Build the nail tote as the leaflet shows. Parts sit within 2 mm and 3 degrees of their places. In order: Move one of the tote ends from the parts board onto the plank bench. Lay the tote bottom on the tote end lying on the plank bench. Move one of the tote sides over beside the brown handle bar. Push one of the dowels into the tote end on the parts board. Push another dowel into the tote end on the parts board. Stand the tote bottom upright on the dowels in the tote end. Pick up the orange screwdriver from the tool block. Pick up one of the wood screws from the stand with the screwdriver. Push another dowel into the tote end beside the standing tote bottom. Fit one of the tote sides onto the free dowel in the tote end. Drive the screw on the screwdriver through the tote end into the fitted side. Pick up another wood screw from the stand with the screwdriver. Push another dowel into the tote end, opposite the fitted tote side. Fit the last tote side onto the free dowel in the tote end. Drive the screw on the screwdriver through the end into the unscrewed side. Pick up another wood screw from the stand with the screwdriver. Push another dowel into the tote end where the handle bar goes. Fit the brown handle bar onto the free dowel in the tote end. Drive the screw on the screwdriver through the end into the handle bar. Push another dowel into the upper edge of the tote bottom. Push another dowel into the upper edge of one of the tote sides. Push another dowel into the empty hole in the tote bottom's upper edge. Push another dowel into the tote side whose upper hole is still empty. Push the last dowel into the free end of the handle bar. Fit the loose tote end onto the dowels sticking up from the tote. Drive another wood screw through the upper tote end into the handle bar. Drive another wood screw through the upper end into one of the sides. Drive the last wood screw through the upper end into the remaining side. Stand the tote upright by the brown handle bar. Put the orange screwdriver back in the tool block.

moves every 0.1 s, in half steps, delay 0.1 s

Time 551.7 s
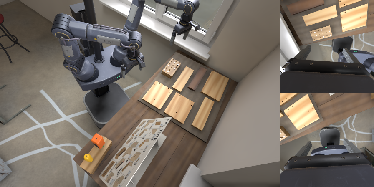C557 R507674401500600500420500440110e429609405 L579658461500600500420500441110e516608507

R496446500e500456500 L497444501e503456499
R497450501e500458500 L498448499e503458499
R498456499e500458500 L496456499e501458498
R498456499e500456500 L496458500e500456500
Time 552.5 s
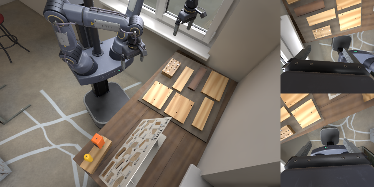C557 R507656401500600500420500440110e429591405 L579640461500600500420500441110e516590507

hold
hold
hold
hold
B502503508
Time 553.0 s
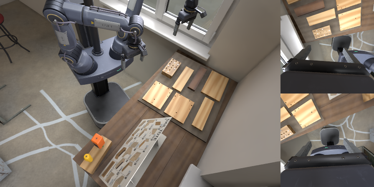C557 R507656401500600500420500440110e429589404 L579640461500600500420500441110e516589507

B507510523
B513519541
B517527555
B519531564
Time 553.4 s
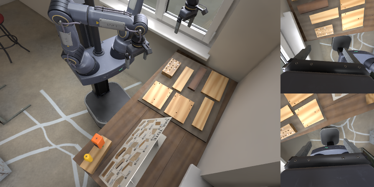C557 R514655405500600500423500436110e437589404 L583640469500600500423500436110e518589511

B519532566
B518528560
B514521546
B509514531
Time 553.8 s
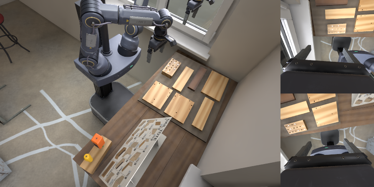C557 R541656421500600500436500423110e464589406 L597641497499600500436500423110e524589526

hold
hold
hold
hold
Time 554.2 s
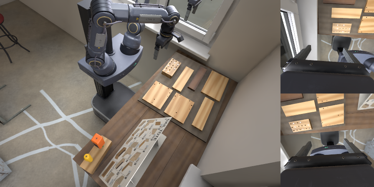C557 R547656427500600500441500420110e471589407 L599640505500600500440500420110e525589530

hold
hold
hold
hold
